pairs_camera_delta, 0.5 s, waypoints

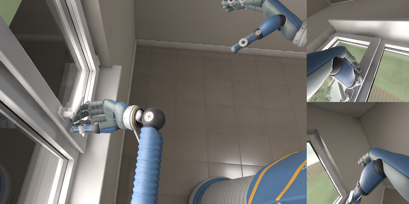R 291 -285 844, -89 19 41, -11 -97 20, 154, tips 26 -17 196, 37 167 199, 7 168 200, -22 168 194. L -293 92 892, -97 21 -14, 21 35 -91, 20, tips 27 -52 198, 37 -98 200, 7 -98 199, -22 -98 194. Camera 2264, 4 -47 -88

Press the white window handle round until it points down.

R: position x=-1 y=+1 z=+0 rotation rx=-0.1 ry=-0.1 rz=+0.0 | L: position x=+5 y=-51 z=-15 rotation rx=+6.0 ry=+1.3 rz=-0.2 grip=+1 thumb thumb_x=+0 thumb_y=+0 thumb_z=+0 index index_x=+0 index_y=+0 index_z=+0 middle middle_x=+0 middle_y=+0 middle_z=+1 ring ring_x=+0 ring_y=-1 ring_z=+0
